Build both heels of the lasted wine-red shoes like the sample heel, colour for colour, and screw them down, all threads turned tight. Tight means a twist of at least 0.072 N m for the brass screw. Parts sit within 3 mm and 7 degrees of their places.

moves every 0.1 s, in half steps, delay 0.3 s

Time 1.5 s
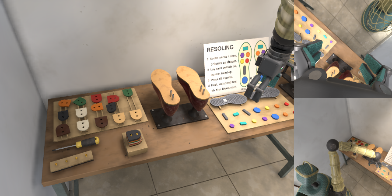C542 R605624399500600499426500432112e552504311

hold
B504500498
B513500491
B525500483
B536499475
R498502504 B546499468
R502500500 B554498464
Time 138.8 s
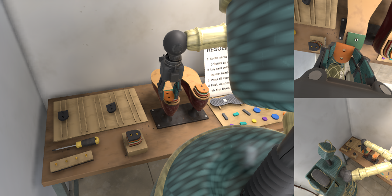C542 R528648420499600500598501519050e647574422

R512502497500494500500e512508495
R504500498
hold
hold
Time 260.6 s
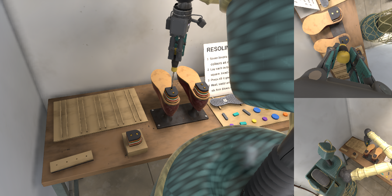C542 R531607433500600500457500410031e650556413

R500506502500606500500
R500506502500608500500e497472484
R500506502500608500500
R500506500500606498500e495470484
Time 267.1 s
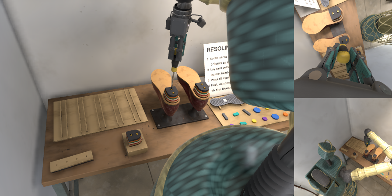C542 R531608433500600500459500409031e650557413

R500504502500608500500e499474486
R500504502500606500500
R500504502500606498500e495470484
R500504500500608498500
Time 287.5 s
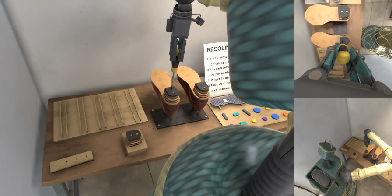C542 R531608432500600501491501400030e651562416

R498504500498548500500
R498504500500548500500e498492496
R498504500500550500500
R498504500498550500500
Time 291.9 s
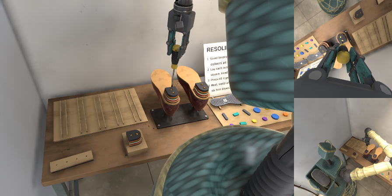C542 R531604433499600500408499539030e650549408

R500498494500398500500e503526512
R503496492500398498500
R501498490500398498500e499526514
R501498488500396500500e503528512
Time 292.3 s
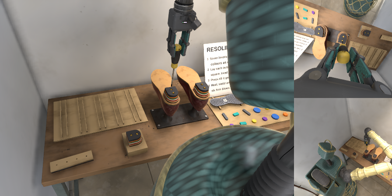C542 R531603432498600500408499462030e651554411

R501498490500398500500e503526510
R503498490500398500500e503524510
R503498490500398500500e503522508
R503500490500398500500e501520508
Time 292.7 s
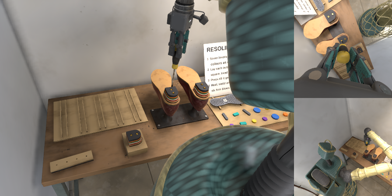C542 R532603431499600500462499407030e651559414

R503500490500396500500e501524510
R503500492500396500500e499522510
R502502494500398500500e497522510
R500502494500398500500
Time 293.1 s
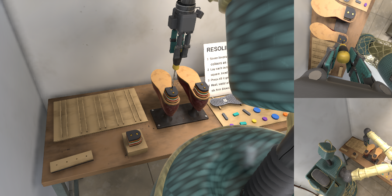C542 R532603429499600499538500408030e652564416

R500504494500398500500e497522510
R500504496500396498500
R500506498500398498500e495522510
R500506498500402500500
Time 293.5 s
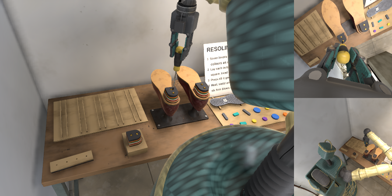C542 R533603427499600499593500462030e652569418

R500506498500422500500
R500504500500446500500
R498504500500472500500
R498502500500492500500
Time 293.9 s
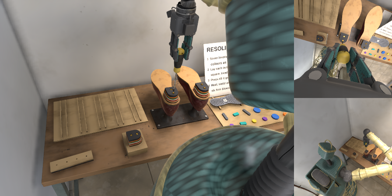C542 R533604427500600500592500538030e651574420

hold
R500498498
R500498498500500500500
hold
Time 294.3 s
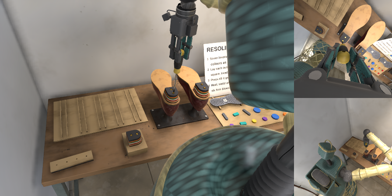C542 R533605427500600500580500560030e651575420

R498500502
R498502504
R498506504
R498510502
R500508500500522500500
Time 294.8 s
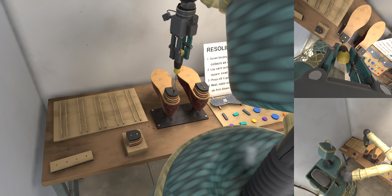C542 R533606427500600500580500560030e651575420

R500502498500564500500
R500502496500592500500
R500502496500600500500e507482490
R500500496500602500500
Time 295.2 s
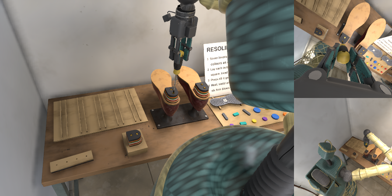C542 R534607428500600499587500549030e651575420

R500500496500602500500e505484492
R500500496500598500500
R498500498500574500500
R498500498500548500500
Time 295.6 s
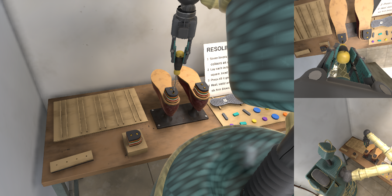C542 R534607427500600500597500474030e652570418

R498500498500536500500e500498498
R498500498500534500500
R498500498500534500500
R498502498500534500500
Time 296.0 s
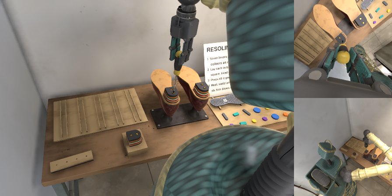C542 R534607427500600500572500430030e653566416

R498502498500544500500e502496498
R496502498500570500500
R496502498500592502500e501482492
R496504498500600502500
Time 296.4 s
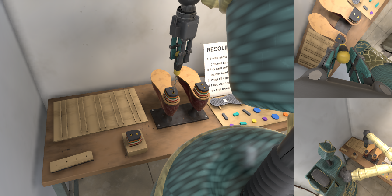C542 R534607426500600500550500414030e653565415

R496504500500602502500e501480490
R496504500500602500500
R496504502498600500500e499480490
R496504502500600502500
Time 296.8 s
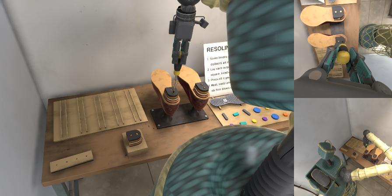C542 R533607426499600501484500401030e653561414

R498504502500602502500e499478488
R498504502500602502500e501480490
R498504502500604500500
R498504502500606500500e497474486
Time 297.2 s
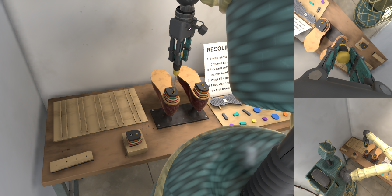C542 R533607427500600501419500441030e652556411

R500504500500606500500
R502504500500606500500e499474484
R502504500500608500500
R500500500500594500500e495472484
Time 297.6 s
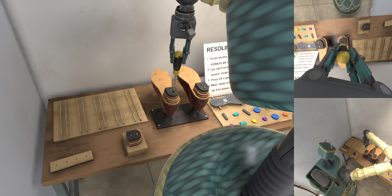C542 R533607427500600501401500517030e652550408

R500492500500552498500
R500484500498502498500
R500486500498448500500e501514510
R498496500500410500500e505530518
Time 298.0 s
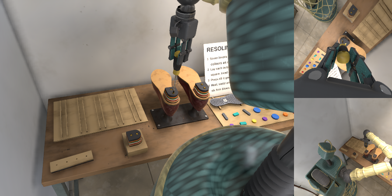C542 R533607427500600501437499578030e652544404

R498502500500394500500
R496500500500392500500e503532518
R498498498500394500500
R498500498500396500500e503530516
